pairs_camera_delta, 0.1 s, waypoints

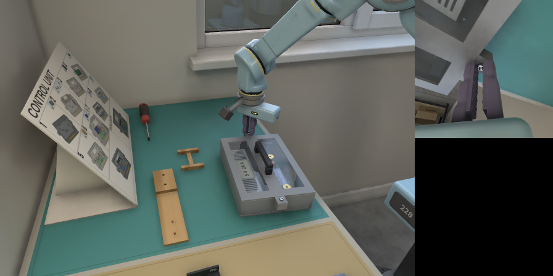R 111 -24 790, -1 83 56, -82 -32 47, 7. Base. Camera 495, 1 -82 -57

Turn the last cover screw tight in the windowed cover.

position x=-1 y=+0 z=+2 rotation rx=-0.1 ry=+0.0 rz=-0.1 grip=+9 | base forward=+0 left=+0 turn_left=+0.0
